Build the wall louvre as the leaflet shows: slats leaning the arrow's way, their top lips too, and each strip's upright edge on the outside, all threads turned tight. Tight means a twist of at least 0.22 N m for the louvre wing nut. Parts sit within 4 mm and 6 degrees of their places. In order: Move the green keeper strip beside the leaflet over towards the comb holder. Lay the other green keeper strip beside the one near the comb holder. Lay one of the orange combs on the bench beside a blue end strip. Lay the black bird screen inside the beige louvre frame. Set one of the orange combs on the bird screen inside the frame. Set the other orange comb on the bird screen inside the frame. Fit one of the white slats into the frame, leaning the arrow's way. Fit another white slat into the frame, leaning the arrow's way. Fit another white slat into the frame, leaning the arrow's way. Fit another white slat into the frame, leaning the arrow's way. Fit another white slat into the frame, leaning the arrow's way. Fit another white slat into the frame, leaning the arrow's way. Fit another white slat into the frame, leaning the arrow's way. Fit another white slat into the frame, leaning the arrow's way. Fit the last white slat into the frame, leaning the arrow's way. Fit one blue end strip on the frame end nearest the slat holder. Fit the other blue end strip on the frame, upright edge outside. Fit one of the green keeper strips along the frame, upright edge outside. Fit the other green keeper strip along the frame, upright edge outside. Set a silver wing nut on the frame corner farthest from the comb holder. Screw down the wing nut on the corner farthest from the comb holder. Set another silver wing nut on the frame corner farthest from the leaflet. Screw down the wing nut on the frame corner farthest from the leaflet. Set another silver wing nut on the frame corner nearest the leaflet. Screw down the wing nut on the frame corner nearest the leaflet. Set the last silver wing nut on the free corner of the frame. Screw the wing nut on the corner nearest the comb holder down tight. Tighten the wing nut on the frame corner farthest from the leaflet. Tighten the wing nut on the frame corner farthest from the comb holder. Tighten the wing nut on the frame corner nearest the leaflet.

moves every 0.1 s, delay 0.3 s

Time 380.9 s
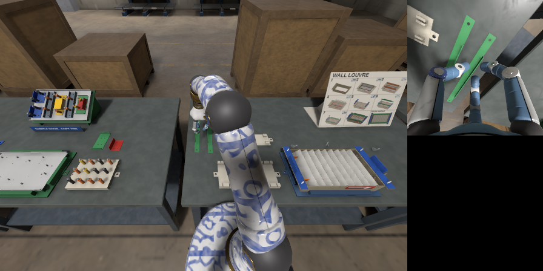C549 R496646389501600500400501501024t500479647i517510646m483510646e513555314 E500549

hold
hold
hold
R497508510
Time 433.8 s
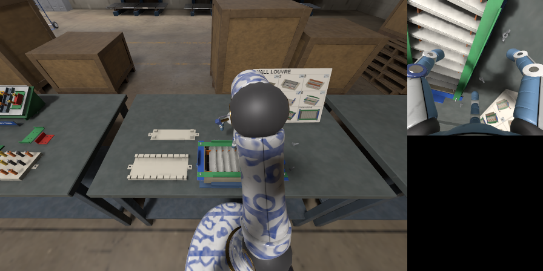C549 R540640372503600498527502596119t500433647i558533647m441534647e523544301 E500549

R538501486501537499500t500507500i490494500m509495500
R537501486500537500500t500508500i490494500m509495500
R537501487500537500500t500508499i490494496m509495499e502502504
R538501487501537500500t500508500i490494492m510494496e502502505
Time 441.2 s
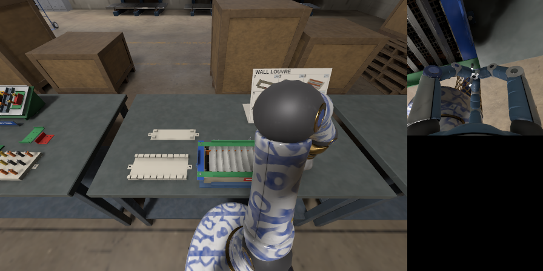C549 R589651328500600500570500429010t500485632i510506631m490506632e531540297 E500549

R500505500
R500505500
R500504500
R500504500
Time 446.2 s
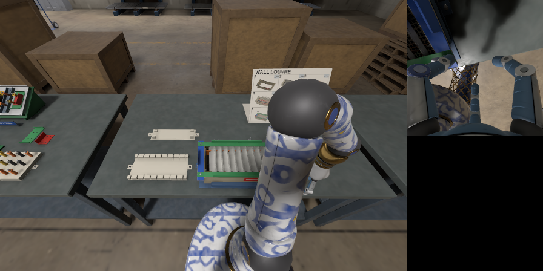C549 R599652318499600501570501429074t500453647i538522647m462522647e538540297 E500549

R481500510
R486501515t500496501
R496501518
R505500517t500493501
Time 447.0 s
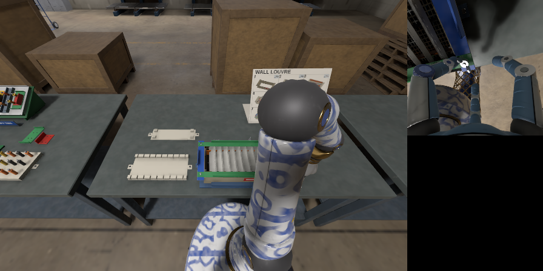C549 R594652325499600500571501429073t500455647i538522647m462522647e534541299 E500549

R511500484t500502499
R503500482t500504499
R493500484t500506499
R485500488t500507500
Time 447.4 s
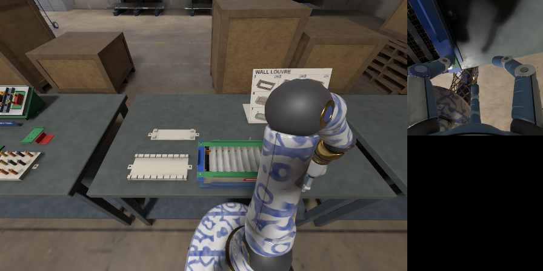C549 R600652320499600501570501429076t500450647i538522647m462522647e539542300 E500549

R480500496t500506500
R478500503
R482501511
R488501516t500497500
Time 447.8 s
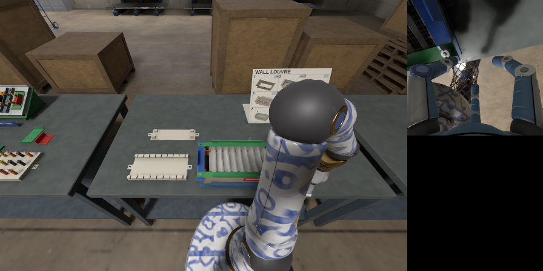C549 R594652317499600501570501429069t500460646i538522647m462522647e536539294 E500549

R497501518t500495501
R505500517t500493501
R514500511t500494501
R520500504t500495500
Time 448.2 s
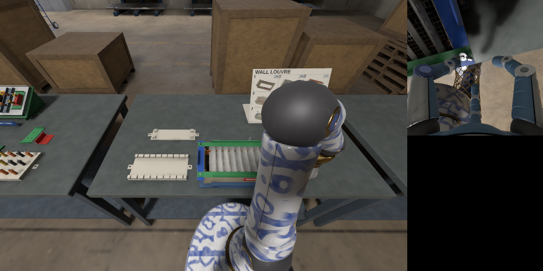C549 R591653323499600500571501429069t500461646i538522647m462522647e534539295 E500549

R520500496
R517500489
R510500484t500503500
R502500482t500505500
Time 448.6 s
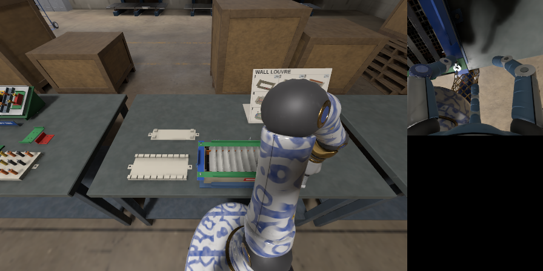C549 R598653324499600500571501429075t500451647i538522647m462522647e537542300 E500549

R493500484t500507500
R485500489t500507500e490494487
R480500496t500505500e487495489
R478500504
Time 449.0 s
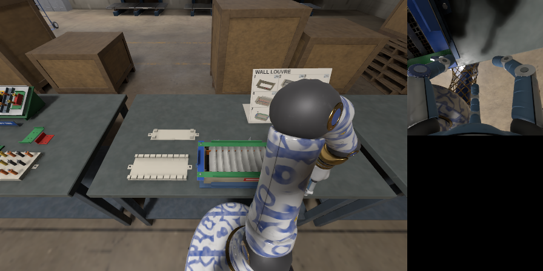C549 R598653317499600501570501429072t500455647i538522647m462522647e538540297 E500549

R482500512t500499500
R488501517t500497500
R498501518t500495500
R507500516t500494501
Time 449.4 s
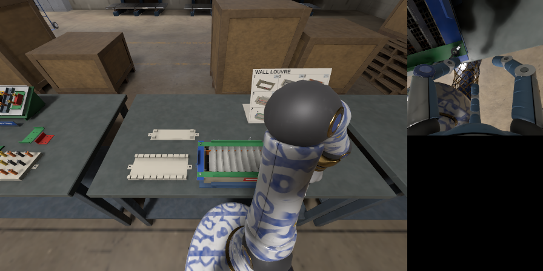C549 R591653319499600500570501429068t500462646i538522647m462522647e534539294 E500549

R515500510t500494501
R519500504t500496500
R518500496
R514500491
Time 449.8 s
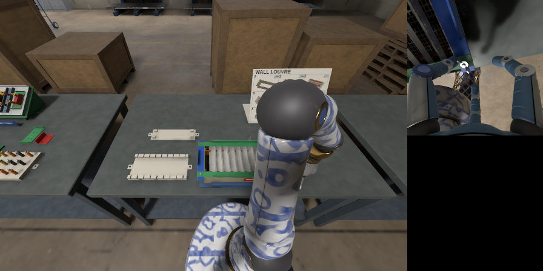C549 R594653325499600500571501429072t500456647i538522647m462522647e534541299 E500549

R508500493t500503500
R503500497t500505500
Rt500507500
Rt500508500
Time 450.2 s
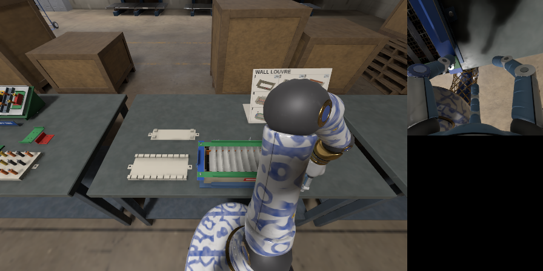C549 R599653323499600500571501429076t500450647i538522647m462522647e538542301 E500549

Rt500509499
Rt500509499
Rt500510499
Rt500506499i500500499m500500499
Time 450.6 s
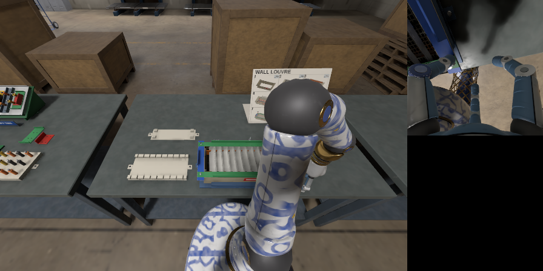C549 R599653323499600500570501429075t500452647i538522647m462522647e538542301 E500549

R500491499t500501500i495497493m505497493
R499479499t500499500i490494486m510494486
R485478505500503500500i490494488m510494488
R466487516500506500500i491495493m509495493
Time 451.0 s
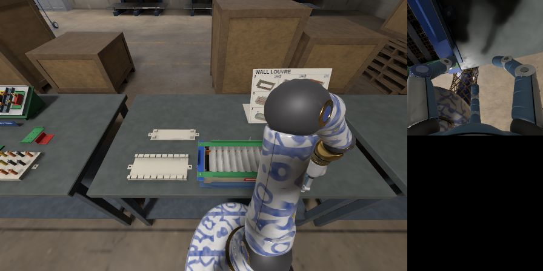C549 R599652323499600500570501429071t500454647i536521645m464521645e537542300 E500549

R450495524500509500500t500501500i498499500m502499500
R441498528500511500500t500511498i495497496m505497496e464500490
R438498529500511501500t500503500i497498499m503498499e461505495
R437499530500511501500t500505494i495497499m505497499e462507496
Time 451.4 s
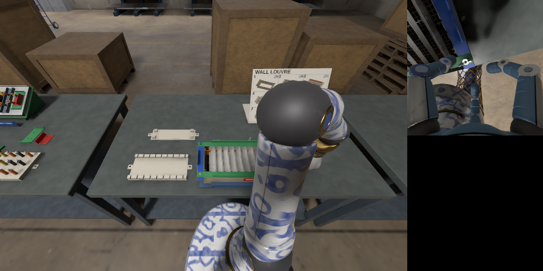C549 R583645331500600501562501422053t500454647i525515634m475515634e529539292 E500549

R437499530500511501500t500505491
R436499530500511501500t500496500
R436499530500512501500t500495504
R436499530500512502500t500500499
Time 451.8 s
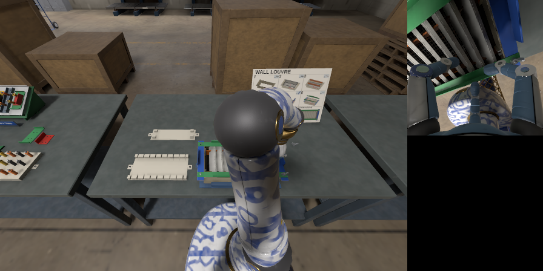C549 R556645344500600500548500412040t500463640i520512632m479512632e511542290 E500549

R436499530500511502500t500509492
R437499530500511501500t500516489
R437499531501511501500t500507493i498499499m502499499
R437500531501511501500t500508494i491494495m509495495
